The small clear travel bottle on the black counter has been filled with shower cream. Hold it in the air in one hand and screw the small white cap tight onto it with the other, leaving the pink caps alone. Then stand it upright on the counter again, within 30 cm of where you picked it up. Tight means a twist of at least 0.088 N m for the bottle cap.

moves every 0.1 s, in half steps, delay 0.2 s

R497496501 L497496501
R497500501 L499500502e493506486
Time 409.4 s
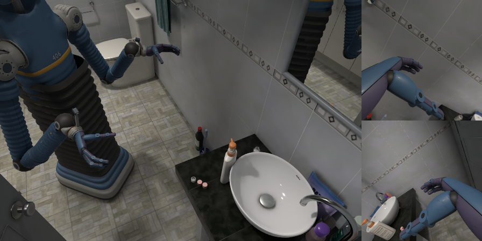C546 R421705412597522495493506400116t515473639i523611642m506611642r489611637e283777451 L480698569575515436435504424116t515527639i523389642m506389642r489389637e357779638

R499506502e499510502 L499508502e480522458
R499518502e500520500 L497518501e472538435
R498528499e501532498 L498528499e473548427
R498534499e503540499 L498534499e477554428
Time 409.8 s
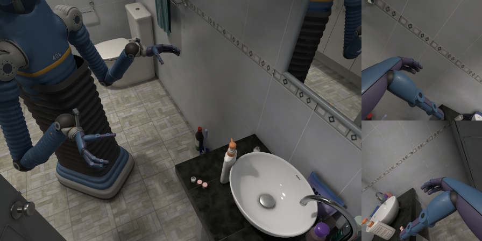C546 R421707413597522495493506400116t515473639i523611642m506611642r489611637e283778452 L481699569575515436435504424116t515527639i523389642m506389642r489389637e356780634

R497540501e501546503 L497542501e475556432
R499548502e496548505 L499548502e470556434
R499550502e495546507 L499550502e472552441
R499542502500500500500e499544502 L499544502e482548452
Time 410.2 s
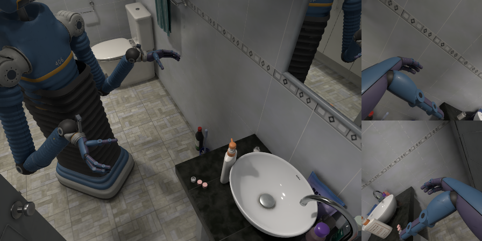C546 R421716412597522495493507400116t515473639i523611642m506611642r489611637e283786452 L480708569575516436434504425116t515527639i523389642m506389642r489389637e350791620

R499538504e501544498 L499538504e489546461
R499538504e501544498 L499538504e492544465
R499540502e500544500 L497540501e492544465
R497540501e500544500 L499542502e491544468
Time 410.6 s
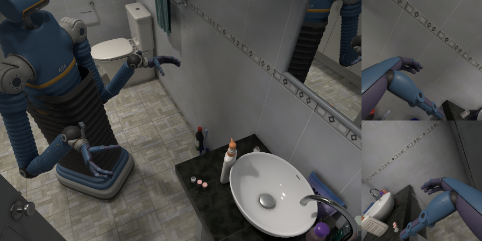C546 R421726412597523495493507400116t515473639i523611642m506611642r489611637e282795452 L481719569575516436434504425116t515527639i523389642m506389642r489389637e346802609

R497540501e499544502 L499548502499500502500e489544474
R499538504e503544499 L499552502501500503500e491544486
R500538504e503544499 L499558502501500503500e489544496
R499538502e503544497 L499560502500500504500e489544500
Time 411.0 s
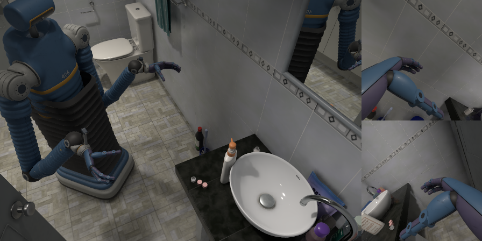C546 R421735412597523495493507400116t515473639i523611642m506611642r489611637e282805452 L481728569575516436434503425116t515527639i523389642m506389642r489389637e344811603

R499540502e501544498 L499564502502500505500e488544504
R499540502e500544500 L499568502502500505500e485544505
R499538504e503544499 L499566502502500505500e487544506
R499536504500500500500e503544497 L499564502502500505500e487544506
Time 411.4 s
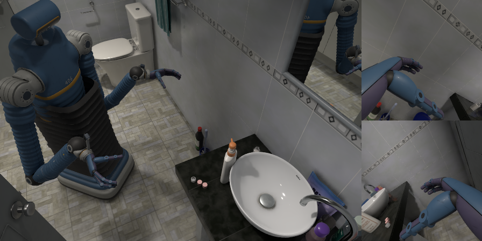C546 R421745412597523495493507400116t515473639i523611642m506611642r489611637e282814452 L481743569574520436434502425116t515527639i523389642m506389642r489389637e342821603

R499540502e501544498 L499566502e485544505
R499550502501500503500e496546500 L499574504502500505500e481544505
R499558502500500504500e493546502 L499572504502500505500e484544507
R499568502502500505500e487546506 L497572503502500505500e484544507
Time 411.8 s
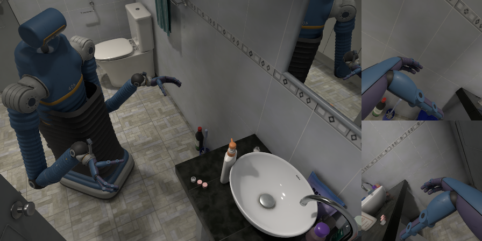C546 R421755412597523495493507400116t515473639i523611642m506611642r489611637e283824451 L481759569574523436434501425116t515527639i523389642m506389642r489389637e339831604

R497574501502500505500e484546509 L497574503502500507500e484544507
R497574503502500505500e484546509 L497574503502500507500e484544507
R497568503502500505500e487544506 L497570503502500505500e486544507
R499560504502500505500e492544499 L497562503502500505500e491546505
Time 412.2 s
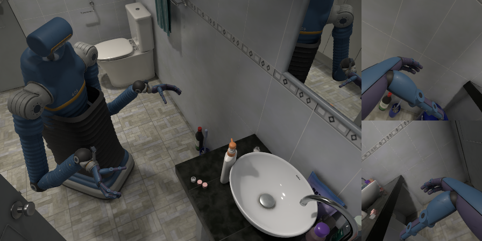C546 R421771412596527495493508401116t515473639i523611642m506611642r489611637e280834452 L480775569572528437434499425116t515527639i523389642m506389642r489389637e335840605

R499546502500500504500e498538493 L497546501e500542504
R499526502e498524495 L499528502501500503500e501526503
Re498508499 Le497508501
R497498503
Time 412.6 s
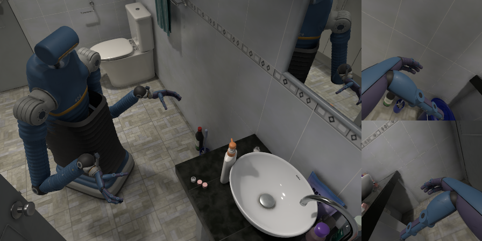C546 R421783412595530495492509401116t515473639i523611642m506611642r489611637e278843452 L480788569571531437434498425116t515527639i523389642m506389642r489389637e334850606

hold
hold
hold
hold
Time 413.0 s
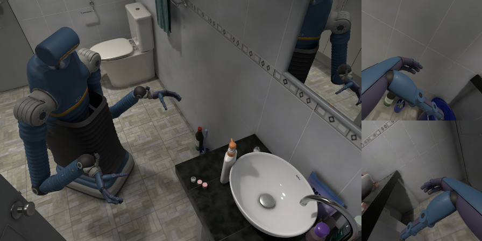C546 R421783413595530495492509401116t515473639i523611642m506611642r489611637e278844452 L480788569571531437434498425116t515527639i523389642m506389642r489389637e334851606

Li498500500m499510500r500503500
Li496500500m499539492r499524498
Li494500500m499564468r500565479
Li494500500m501562444r501573449
Lm502536454r502552441
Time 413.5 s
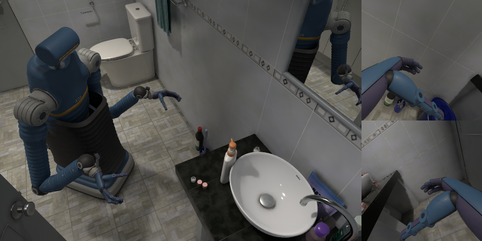C546 R421784412595530495492509401116t515473639i523611642m506611642r489611637e278844452 L480788569571531437434498425116t515527639i521389642m505403641r489395637e334851606

Lm502512475r501516458
Lm500502491r501502481
Lm500501493r501500492
hold
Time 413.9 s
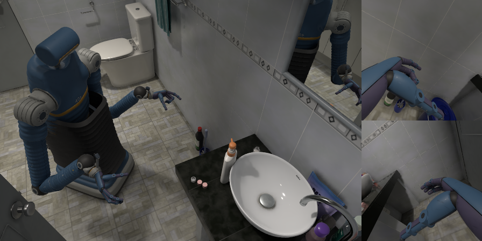C546 R421784412595530495492509401116t515473639i523611642m506611642r489611637e278844452 L480788569571531437434498425085t515527639i515389642m506465587r490469578e334851606

Rr500497500
Rr499476498
Rr500435479
Ri501500500r501427449
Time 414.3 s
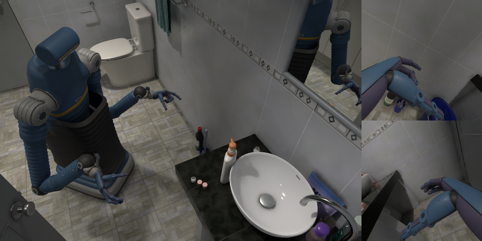C546 R421784412595530495492509401116t515473639i523611642m506611642r489611637e278844452 L480788569571531437434498425085t515527639i515389642m506466580r491469571e334851606

Rr502448441
Rr502482459
hold
Rr501500492
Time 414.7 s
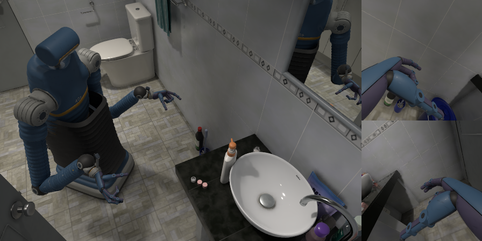C546 R421784412595530495492509401116t515473639i524611642m506611642r490533591e278844452 L480788569571531437434498425085t515527639i515389642m506466580r491469571e334851606

R502494501t500502501i500498500m500498500r500501494 L498498499t500498501i500502500e500500504
R506486496t500505502i500495500m500494500r500501496 L499494487t500495502i500506500e516500519
R512476492499502502500t500508503i500492500m500491500 L502488468502502501500t500492502i500509500e536502534
R520462487499506502500t500510502i500490500m500490500 L504482446506504502500t500490502i500510500e564502538
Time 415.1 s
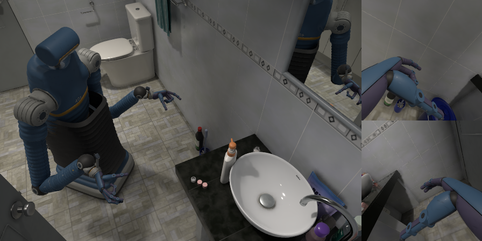C546 R421784412595530495492509401116t515473639i524611642m506611642r491531573e278844452 L480788569571531437434498425085t515527639i515389642m506466580r491469571e334851607

R529450481497506501500t500511501i500489500m500490500 L505476427507504503500t500490502i500511500e589500537
R533446476497506503500t500508502i500489500m500489500 L507472412507504503500t500492502i500511500e615494541
R533442476497508503500t500510500i500489500m500489500 L506468403507506505500t500490500i500511500e638486542
R533440476497508501500t500509500i500489500m500489500 L505466401509508506500i500511500e652478534
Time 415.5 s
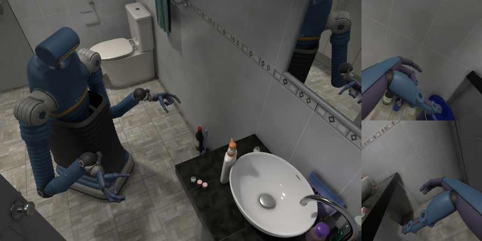C546 R424778410595531493490508401103t515483642i524600642m506601642r491532571e289844446 L480786560570534437433499425069t515517641i515400642m506466580r491469571e346851614

R533442476497506501500t500509499i500489500m500489500 L505468401509506504500i500511500e637478496
R533444476497506503500i500489500m500489500 L506466399509506504500t500495500i500511500e627474473
R532442478497506503500t500506499i500489500m500489500 L506466397509508506500t500493499i500511500e615472453
R532440478497508501500t500507499i500489500m500489500 L507464400509508506500t500490499i500511500e615464453
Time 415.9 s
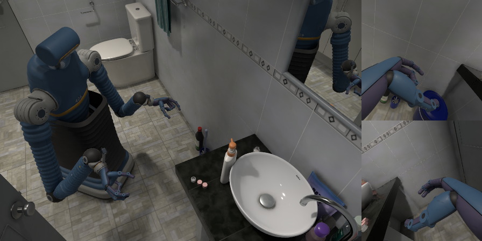C546 R433765403594533487484506401075t515494644i524585642m506585642r491532571e308841438 L482780537567540437431502428052t515507644i515416642m506466580r491469571e375847619

R531444476497508501500t500507501i500495500m500495500 L506468399509508506500t500493501i500505500e606462445
R533442476496506500500t500508501i500496500m500495500 L506466399507506503500t500492501i500504500e607454448
R533442476495506502500t500510501i500498500 L506466399507506503500t500491501e597452439
R530442478497508503500t499500500i500499500m500499500 L507466402509506504500t500497500i500501500e573456424
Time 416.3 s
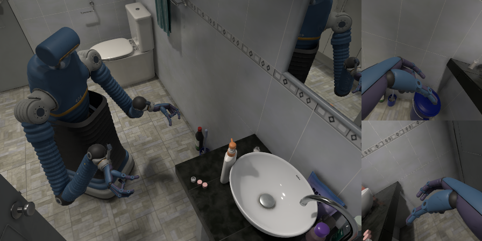C546 R439755399592534482479504402057t515500643i524572642m506573642r491532571e325836431 L484774517563546437428504431038t515500643i515428642m506466580r491469571e400840608

R529446481497506501500t500508502i499495499m500495499r500500498 L507466402509508506500t499497501i500505499m500500498r500499498e549464408
R522456487498504499500t500501500i500499500m501500500r500499500 L505466401509508506500t499499500i499500500m500501500r500499500e536464403
R514470491t500504500r500499500 L506466399509506504500t499495500r500500501e532462403
R506482496500502500500t500502499i500502500r500500501 L506464399507506503500i500498501r500501501e530458407
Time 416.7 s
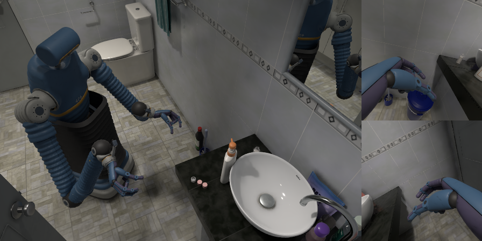C546 R447743393591535476474501403047t515507644i524570642m506570642r491532570e340829424 L486767492559552438425507435031t516493644i515431642m506465580r491469570e417831592

Rt500504500i500498499m500498499r500501500 L506466399507506505500t499495500e527456410
Rt500511501i499494498m499494498r500501497 L507466402507506505500t499498500i501503499r500500499e523452410
R499494502498500499500t500501500i500501500m500501500r500500501 L505464401507506503500t499498500i500500499e543436429
Rt500498500m500503501r500500501 L505466401507506503500i500499500e574412454
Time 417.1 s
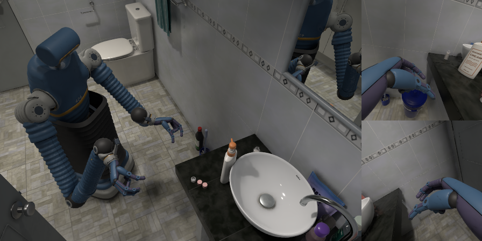C546 R449740391590535475473501404041t515513644i523569642m507569642r491531570e344826423 L488762470554558439422508438026t516489644i515430643m506465580r491469571e424822572

L508470404509506504500r500500501e576406459
L510478409507506503500e562412462
R499496504 L511492418506504502500e554420472
L518510434503504503500e541440484
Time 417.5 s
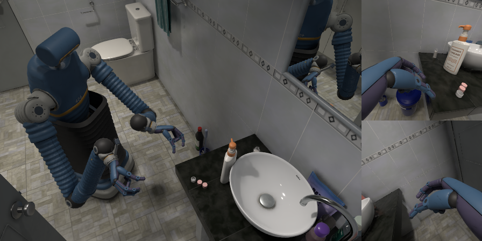C546 R449739391590534474472500404041t515514644i523569642m507570642r491532571e344826423 L490755449550563441419510442026t516489644i515430642m506465580r491469570e437805559

L522530451e529458497
L523544464e522474504
L521542474500502500500e507490503
L516534482e497504497
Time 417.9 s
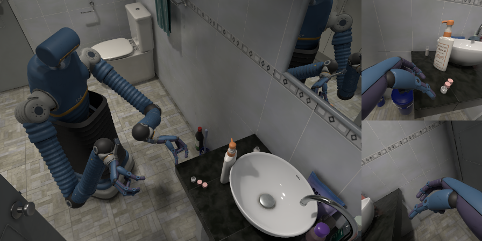C546 R449740391590534474473500404041t515513644i523570642m507570642r491532571e344826423 L493757434548566442418510444026t516489644i515430642m506465580r491469571e446791555

L509520488500500500500e493506495
L504508495
hold
hold
